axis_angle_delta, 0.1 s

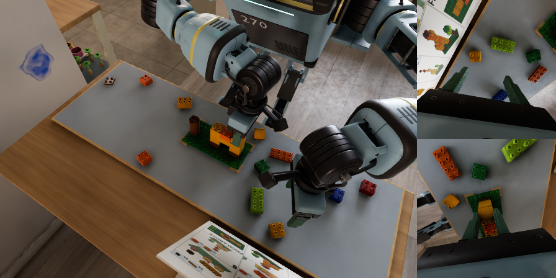R 494 106 95, 5 -6 -100, 100 1 5, 30. L 599 293 107, 1 0 -100, -91 -40 0, 80. Base. Camera 877 240 660, -49 -29 -82, -53 85 1

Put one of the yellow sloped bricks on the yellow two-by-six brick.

right position: 0.3 -0.2 -0.3; rotation: 0.41 0.91 0.05 0.3; gripper: 0.0
left position: 0.0 0.0 0.0
